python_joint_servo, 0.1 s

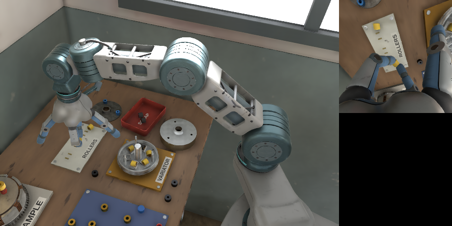R joints 48 -68 45 60 1 74 -110, 639 45 72, 1 0 -100, -64 77 0, 10, tips 0 -13 157, 108 0 150, 0 16 158, -105 0 152. Torso joints 486. Camera 130 449 764, 34 -64 -69, -86 -52 5
arm.servo_j([0.843, -1.193, 0.791, 1.055, 0.010, 1.291, -1.926])
arm.gripper.move(0.010)
arm.move_thumb(0.000, -0.013, 0.157)
arm.move_index(0.108, 0.000, 0.150)
arm.move_middle(0.000, 0.016, 0.158)
arm.move_ring(-0.105, 0.000, 0.152)
torso.move(0.486)

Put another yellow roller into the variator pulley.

arm.servo_j([0.987, -1.356, 0.667, 1.179, -0.002, 1.296, -1.970])
arm.gripper.move(0.000)
arm.move_thumb(0.000, -0.008, 0.155)
arm.move_middle(0.000, 0.007, 0.154)
arm.move_ring(-0.103, 0.000, 0.153)
torso.move(0.485)
